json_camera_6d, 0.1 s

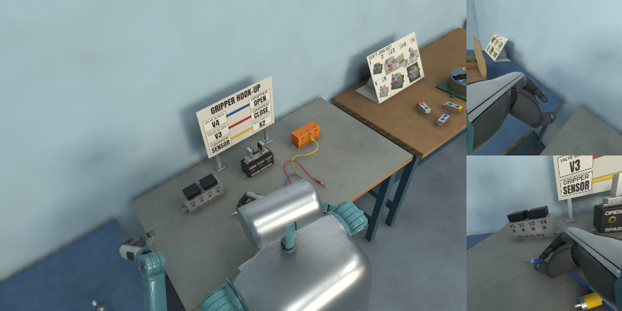R 31 253 1525, -66 70 25, -44 -64 63, 0, tips 17 36 124, 16 59 126, 7 44 66. L -374 324 1258, -3 -19 98, 98 -19 -1, 15, tips 15 -26 124, 15 -68 125, 6 -43 74. Base. Camera 1301, -14 -68 -72
{"right": {"position": [0.031, 0.253, 1.525], "rotation": [-0.603, -0.303, -0.738, -0.441, -0.644, 0.625], "gripper": 0.000, "thumb": [0.017, 0.036, 0.124], "index": [0.016, 0.059, 0.126], "middle": [0.007, 0.044, 0.066]}, "left": {"position": [-0.374, 0.324, 1.258], "rotation": [-0.184, -0.965, -0.188, 0.983, -0.186, -0.005], "gripper": 0.015, "thumb": [0.015, -0.026, 0.124], "index": [0.015, -0.068, 0.125], "middle": [0.006, -0.043, 0.074]}, "base": [0.000, 0.000, 0.000]}

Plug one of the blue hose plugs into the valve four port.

{"right": {"position": [0.023, 0.251, 1.495], "rotation": [-0.602, -0.303, -0.738, -0.442, -0.644, 0.625], "gripper": 0.000, "thumb": [0.016, 0.044, 0.122], "index": [0.017, 0.050, 0.123], "middle": [0.007, 0.044, 0.064]}, "left": {"position": [-0.374, 0.324, 1.258], "rotation": [-0.184, -0.965, -0.188, 0.983, -0.186, -0.005], "gripper": 0.015, "thumb": [0.016, -0.026, 0.124], "index": [0.015, -0.068, 0.125], "middle": [0.007, -0.043, 0.074]}, "base": [0.000, 0.000, 0.000]}
